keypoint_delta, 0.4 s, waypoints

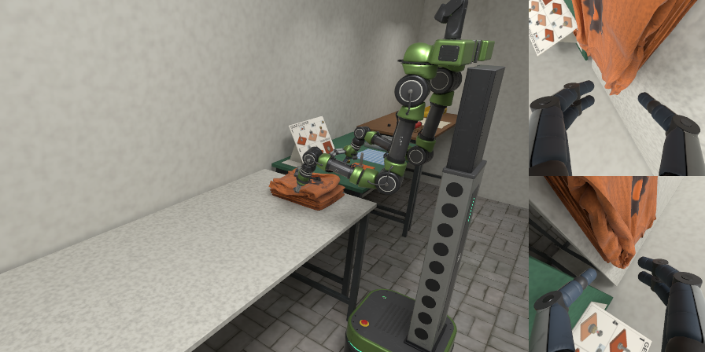R 419 715 2094, -82 56 -10, -50 -79 -35, 58, tips 0 -38 145, 12 37 146, -12 38 146. L 187 715 1779, -15 55 82, -19 80 -57, 61, tips 0 39 145, 12 -39 147, -12 -39 146. Base. Camera 1670, 1 36 93, 100 -3 0

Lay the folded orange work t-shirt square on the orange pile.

R518544510486487458512472439t500498500i500500501m500500500 L497544480537479529556482501t500498500i500502500m500502500 B500500500
